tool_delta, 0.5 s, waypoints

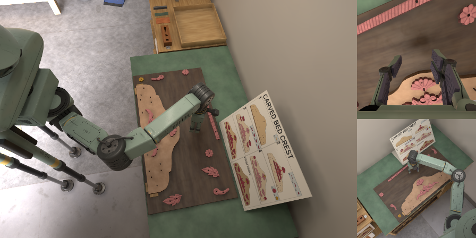R 105 917 435, -1 100 1, -14 1 -99, 61. Base. Camera 1004, 3 90 44, 100 -3 0

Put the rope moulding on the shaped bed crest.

R562483502500501596501 B500500500
